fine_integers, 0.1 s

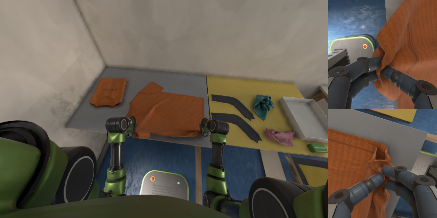R 461 -217 73, -1 -1 -100, -94 -35 1, 0, tips 0 -6 141, 12 7 144, -12 7 144. L 371 251 133, -4 1 -100, 98 -20 -4, 0, tips 0 5 140, 12 -8 144, -12 -8 144. Base. Head 8 56. Camera 102 10 854, 55 8 -83, 14 -99 0
46064,-21655,7308,25708,-17826,-20,0,0,-571,14147,1151,729,14405,-1152,734,14425,37058,25097,13342,-24059,-19691,428,0,0,518,14040,1151,-838,14389,-1152,-775,14371,0,0,0,1405,9779

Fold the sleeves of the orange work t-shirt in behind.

46050,-21578,7892,25701,-17834,-23,0,0,1560,12819,1151,-1008,13528,-1151,-1133,13503,37200,25052,15517,-24066,-19695,407,3,0,-1475,12840,1151,909,13567,-1152,913,13473,-14,6,1,1405,9779
